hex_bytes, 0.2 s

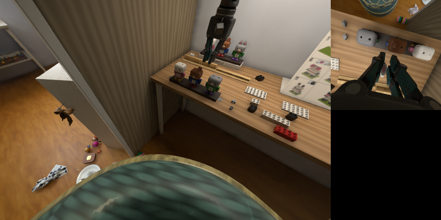R 208 237 520, -5 100 -2, -75 -2 66, 16. Base. Head 15 50. Camera 1158, 0 77 64, 100 0 0

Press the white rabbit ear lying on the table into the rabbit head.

934A3776E8204687B7F02800800800800800
